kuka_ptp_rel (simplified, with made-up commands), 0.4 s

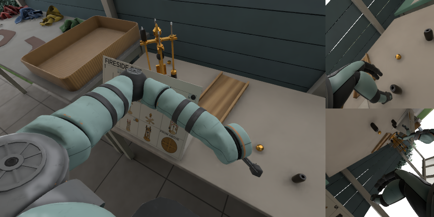R joints -23 64 17 117 -16 13 -19, 461 -438 229, 97 -26 -2, 26 96 -5, 16, tips 13 25 105, 20 54 105, 6 53 105. L joints 76 33 -81 117 65 -108 132, 433 0 93, 0 0 -100, -100 9 0, 46, tips 12 -10 104, 18 -68 105, 3 -68 105. Torso joints 201. Base. Head 32 44. Camera 152 43 598, 48 39 -79, 52 -85 -9

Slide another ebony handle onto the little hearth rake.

R: GRIP(15.7)
L: PTP_REL {A1 -2.63, A2 -0.86, A3 -1.69, A4 -2.30, A5 -4.78, A6 2.86, A7 -1.36}
L: GRIP(34.4)
L: SET_thumb({thumb_x 0.9, thumb_y -6.2, thumb_z 0.0})
L: SET_index({index_x 0.0, index_y 5.2, index_z 0.0})
L: SET_middle({middle_x 0.0, middle_y 4.9, middle_z 0.1})
